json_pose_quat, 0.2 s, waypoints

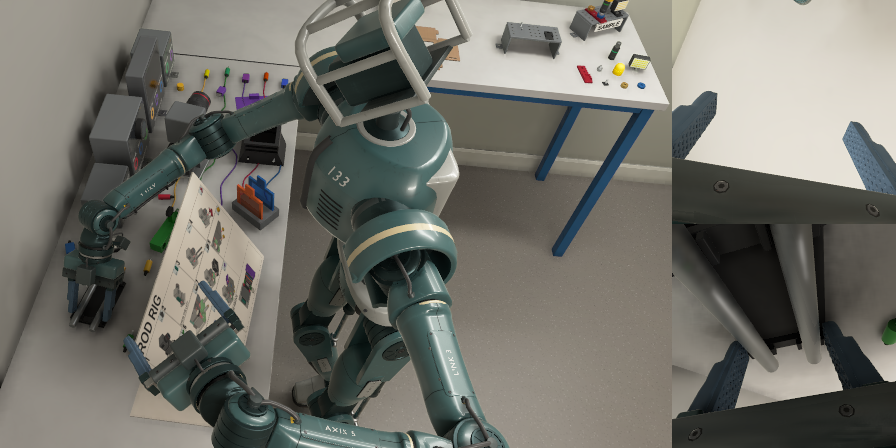R 596 -23 21, 24 49 -84, -90 43 0, 65. L 410 289 458, 36 -90 -24, 87 42 -28, 110. Base. Camera 366 757 1226, -22 -60 -77, -97 22 10
{"right": {"position": [0.596, -0.023, 0.021], "rotation": [0.242, -0.512, 0.810, 0.152], "gripper": 0.065}, "left": {"position": [0.410, 0.289, 0.458], "rotation": [0.453, 0.345, 0.709, -0.415], "gripper": 0.110}, "base": [0.000, 0.000, 0.000]}

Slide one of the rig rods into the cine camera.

{"right": {"position": [0.598, -0.022, 0.021], "rotation": [0.244, -0.501, 0.817, 0.149], "gripper": 0.061}}
